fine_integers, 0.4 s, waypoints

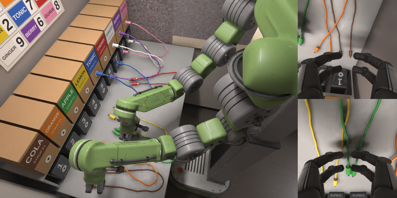R 440 178 894, 8 -6 -99, 9 99 -5, 16, tips 18 -16 131, 18 16 130, -18 16 131, -18 -16 131. L 467 415 1001, 15 3 -99, -20 98 0, 24, tips 18 20 131, 18 -20 131, -18 -20 131, -18 20 131. Base. Camera 221 503 1721, 19 -53 -83, -96 -27 -4
44026,17801,89372,1349,30553,-898,1578,1830,-1571,13067,1842,1607,13033,-1842,1586,13070,-1842,-1613,13073,46680,41502,100145,-3014,29732,167,2428,1842,2035,13079,1842,-1994,13082,-1842,-1992,13082,-1842,2005,13081,0,0,0

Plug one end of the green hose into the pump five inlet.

46171,17548,86194,1270,30554,-846,1566,1831,-1569,13068,1842,1629,13045,-1842,1620,13020,-1842,-1645,13025,46732,41463,100109,-2890,29816,147,2485,1842,2153,13118,1842,-1891,13033,-1842,-1890,13032,-1842,1898,13024,-18,3,1
